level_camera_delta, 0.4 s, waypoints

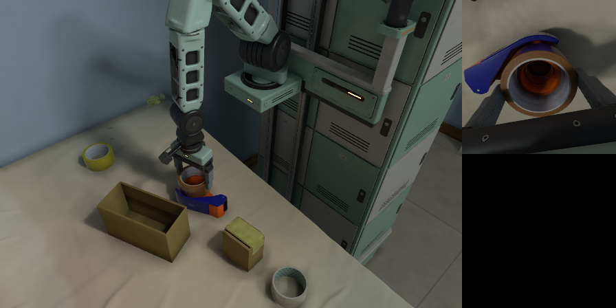R -116 762 734, 0 100 0, -84 0 54, 97. Camera 844, -1 67 74, 100 1 0

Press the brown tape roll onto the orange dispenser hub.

R500534500500500500490
